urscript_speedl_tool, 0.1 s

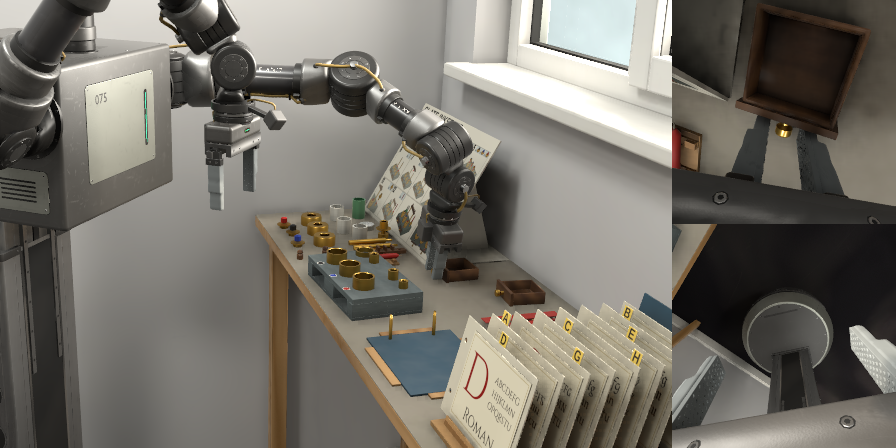R -155 438 1536, 0 100 0, -35 0 -94, 110. L 217 681 1865, -7 97 23, 29 24 -92, 25. Base. Camera 701, 1 30 95, 100 -3 0

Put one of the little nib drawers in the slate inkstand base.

speedl(in_tool([0.000, 0.000, 0.000, 0.00, 0.00, 0.00]), a=5) # right
rq_move(0) # right
speedl(in_tool([0.003, 0.003, 0.004, 0.00, -0.09, 0.02]), a=5) # left
rq_move(239) # left
set_base([0.000, 0.000, 0.00])
